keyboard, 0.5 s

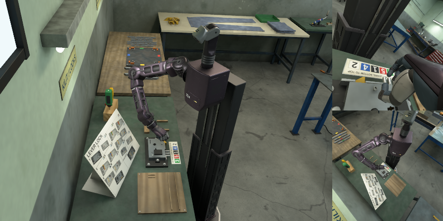R 63 1194 1366, 16 99 3, 90 -13 -42, 9, tips 15 24 90, 15 55 92, 6 37 62, -9 34 55, -18 33 50. Base. Camera 1270, 4 58 81, 100 -7 0

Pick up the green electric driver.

> d1 w1 B -75 -15 7.8
